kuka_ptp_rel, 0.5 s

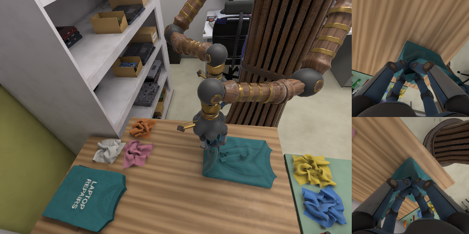R joints 41 46 -96 115 47 -103 -48, 518 -43 1057, 1 0 -100, -48 88 0, 5, tips 0 -10 179, 11 5 180, -2 15 176, -15 -1 172. L joints 8 32 -36 85 19 -111 131, 701 58 1057, -1 0 -100, 18 -98 0, 5, tips 0 10 179, 14 -3 180, -1 -15 175, -16 -1 179. Torso joints 613. Base. Camera 1056 284 1699, -44 -50 -74, -66 74 -11

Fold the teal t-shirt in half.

R: PTP_REL {A1 3.49, A2 1.32, A3 -0.11, A4 -0.87, A5 1.10, A6 1.17, A7 -3.79}
R: GRIP(0.0)
L: PTP_REL {A1 -3.53, A2 3.79, A3 -0.28, A4 -5.96, A5 1.86, A6 2.70, A7 2.43}
L: GRIP(0.0)
SET_base({forward -19.2, left 31.1, turn_left -0.01})
